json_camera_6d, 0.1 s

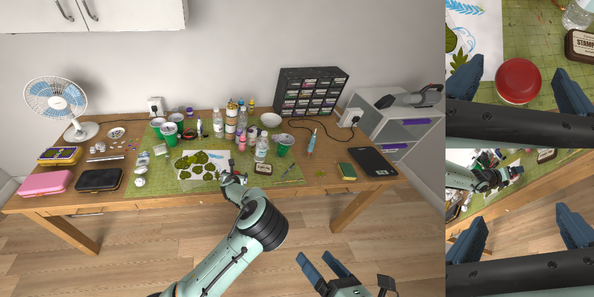R 255 303 519, -33 -37 87, 89 19 41, 94. L 62 128 930, 15 -12 98, 98 14 -13, 94. Camera 805, 0 -71 -70
{"right": {"position": [0.255, 0.303, 0.519], "rotation": [0.316, -0.911, -0.266, 0.891, 0.189, 0.413], "gripper": 0.094}, "left": {"position": [0.062, 0.128, 0.930], "rotation": [0.116, -0.983, -0.141, 0.982, 0.135, -0.133], "gripper": 0.094}}

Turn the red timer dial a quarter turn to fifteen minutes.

{"right": {"position": [0.255, 0.304, 0.519], "rotation": [0.316, -0.911, -0.265, 0.891, 0.189, 0.413], "gripper": 0.094}, "left": {"position": [0.062, 0.128, 0.930], "rotation": [0.116, -0.983, -0.141, 0.982, 0.135, -0.133], "gripper": 0.054}}
